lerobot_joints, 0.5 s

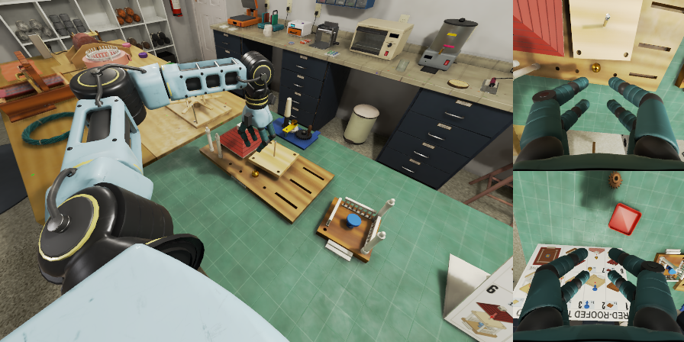R joints 146 79 -121 112 -71 109 113, 379 -368 320, 0 0 -100, -17 99 0, 26, tips 19 -22 131, 19 21 131, -19 22 131, -19 -21 131. L joints 111 72 -110 97 -84 89 -58, 469 390 186, 1 0 -100, 13 -99 0, 25, tips 19 21 130, 19 -21 131, -19 -21 131, -19 21 131. Torso joints 750. Base. Camera 111 54 589, 49 46 -74, 68 -73 0
{"right_j1.pos": 146.3, "right_j2.pos": 79.4, "right_j3.pos": -120.8, "right_j4.pos": 112.0, "right_j5.pos": -71.4, "right_j6.pos": 109.1, "right_j7.pos": 113.5, "right_grip.pos": 24, "right_thumb_x.pos": 18.7, "right_thumb_y.pos": -21.5, "right_thumb_z.pos": 131.4, "right_index_x.pos": 18.6, "right_index_y.pos": 21.0, "right_index_z.pos": 130.6, "right_middle_x.pos": -18.6, "right_middle_y.pos": 21.5, "right_middle_z.pos": 131.3, "right_ring_x.pos": -18.6, "right_ring_y.pos": -21.1, "right_ring_z.pos": 130.9, "left_j1.pos": 110.6, "left_j2.pos": 72.0, "left_j3.pos": -109.7, "left_j4.pos": 97.3, "left_j5.pos": -83.9, "left_j6.pos": 88.7, "left_j7.pos": -58.5, "left_grip.pos": 23, "left_thumb_x.pos": 19.0, "left_thumb_y.pos": 20.8, "left_thumb_z.pos": 130.4, "left_index_x.pos": 18.6, "left_index_y.pos": -20.8, "left_index_z.pos": 130.6, "left_middle_x.pos": -18.6, "left_middle_y.pos": -21.0, "left_middle_z.pos": 131.0, "left_ring_x.pos": -18.6, "left_ring_y.pos": 20.6, "left_ring_z.pos": 130.8, "t1.pos": 750.3, "forward.pos": 0.0, "left.pos": 0.0, "turn_left.pos": 0.0}

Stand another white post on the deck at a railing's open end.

{"right_j1.pos": 146.2, "right_j2.pos": 79.3, "right_j3.pos": -120.8, "right_j4.pos": 111.9, "right_j5.pos": -71.5, "right_j6.pos": 109.1, "right_j7.pos": 113.5, "right_grip.pos": 23, "right_thumb_x.pos": 18.7, "right_thumb_y.pos": -21.5, "right_thumb_z.pos": 131.5, "right_index_x.pos": 18.6, "right_index_y.pos": 20.7, "right_index_z.pos": 130.5, "right_middle_x.pos": -18.6, "right_middle_y.pos": 21.4, "right_middle_z.pos": 131.4, "right_ring_x.pos": -18.6, "right_ring_y.pos": -21.4, "right_ring_z.pos": 130.9, "left_j1.pos": 109.8, "left_j2.pos": 82.6, "left_j3.pos": -107.5, "left_j4.pos": 85.5, "left_j5.pos": -87.9, "left_j6.pos": 92.3, "left_j7.pos": -80.1, "left_grip.pos": 23, "left_thumb_x.pos": 19.0, "left_thumb_y.pos": 20.8, "left_thumb_z.pos": 130.4, "left_index_x.pos": 18.6, "left_index_y.pos": -20.7, "left_index_z.pos": 130.7, "left_middle_x.pos": -18.6, "left_middle_y.pos": -20.3, "left_middle_z.pos": 130.8, "left_ring_x.pos": -18.6, "left_ring_y.pos": 20.3, "left_ring_z.pos": 130.7, "t1.pos": 750.3, "forward.pos": 0.1, "left.pos": 0.0, "turn_left.pos": 0.0}
